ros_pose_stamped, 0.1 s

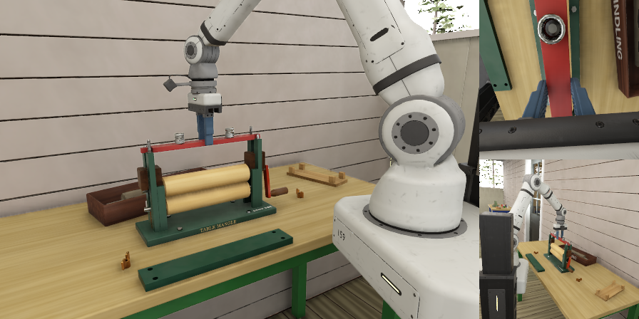R 402 -371 233, 0 -1 -100, 36 -93 1, 30. Base. Camera 449 494 390, -15 -96 -24, -99 16 -2
pose: {position: {x: 0.4017, y: -0.3705, z: 0.2329}, orientation: {x: 0.984, y: 0.181, z: 0.000, w: 0.005}}
gripper: {position: 0.0301}
base: {forward: 0.0000, left: 0.0000, turn_left: 0.000}

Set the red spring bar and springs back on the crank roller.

pose: {position: {x: 0.4018, y: -0.3705, z: 0.2297}, orientation: {x: 0.984, y: 0.181, z: 0.000, w: 0.005}}
gripper: {position: 0.0201}
